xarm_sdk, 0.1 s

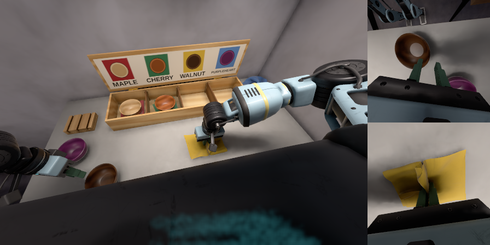R 374 -168 16, 0 -1 -100, 0 100 -1, 4. L 314 333 97, -6 -17 -98, 30 94 -18, 31. Base. Head -12 55. Camera 146 -14 551, 56 -11 -82, -20 -98 0
right.set_servo_cartesian([373.7, -167.7, 16.2, -179.6, -0.2, -179.9])
right.set_gripper_position(32)
left.set_servo_cartesian([313.6, 333.3, 96.7, -169.8, -0.2, 162.4])
left.set_gripper_position(238)
base.move(0.0, 0.0, 0.0)
head.move(-11.5, 55.4)

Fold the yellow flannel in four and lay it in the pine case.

right.set_servo_cartesian([373.7, -167.7, 25.2, -179.5, -0.2, -179.9])
right.set_gripper_position(45)
left.set_servo_cartesian([313.7, 333.1, 96.7, -169.8, -0.2, 162.4])
